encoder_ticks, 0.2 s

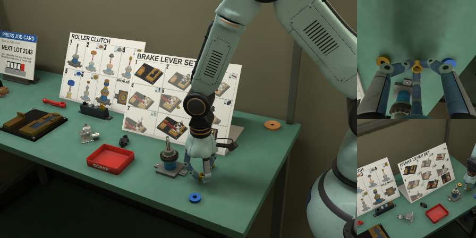R joints -18 30 123 -4 21 -61, 376 129 27, 0 0 -100, 12 99 0, 16, tips 0 -15 146, 14 8 146, -14 9 146. Torso joints 306. Base. Camera -124 800 714, 56 -65 -50, -78 -62 -7
1841,2394,3447,1999,2291,1357,16,0,-15,146,14,8,146,-14,9,146,306,0,0,2048

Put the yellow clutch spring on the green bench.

1840,2405,3448,1990,2277,1364,1,0,-7,143,5,2,141,-4,2,141,306,0,0,2048
